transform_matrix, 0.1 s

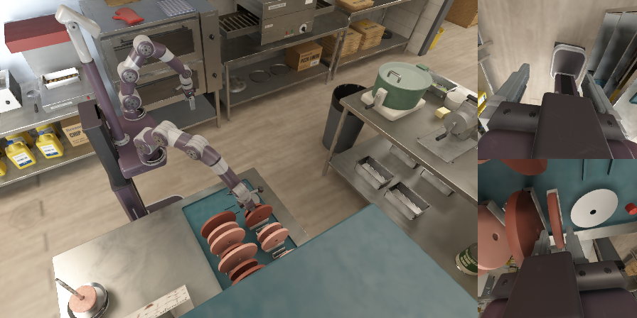R 428 -576 121, 32 2 -95, -5 100 1, 30. L 398 186 288, 0 0 -100, 0 -100 0, 94. Base. Camera 6 -1264 1398, 30 59 -75, 89 -46 0
right matrix: -0.945 -0.048 0.324 0.428 -0.043 0.999 0.022 -0.576 -0.325 0.007 -0.946 0.121; gripper: 0.030
left matrix: 1.000 0.000 -0.002 0.398 0.000 -1.000 0.001 0.186 -0.002 -0.001 -1.000 0.288; gripper: 0.094
base: 0.000 0.000 0.000

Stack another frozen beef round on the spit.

right matrix: -0.943 -0.046 0.328 0.432 -0.043 0.999 0.017 -0.576 -0.329 0.002 -0.944 0.107
